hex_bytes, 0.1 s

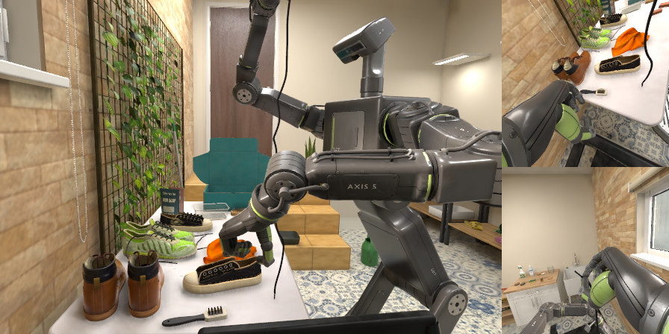R 99 -319 760, 53 50 -68, -47 -50 -73, 0, tips 18 38 107, 19 52 108, 6 45 63, -10 43 56, -22 42 51. L 5 268 579, 10 98 14, 78 0 -62, 16, tips 17 -25 107, 17 -69 108, 6 -44 74, -10 -40 66, -22 -39 60. Base. Camera 467, 0 13 99, 100 -2 0

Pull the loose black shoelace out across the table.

800800800800800800FFF800800800800800800800800800800800800800800800800800800800800800D5C800800800800800800800800800800800800800800800800800800
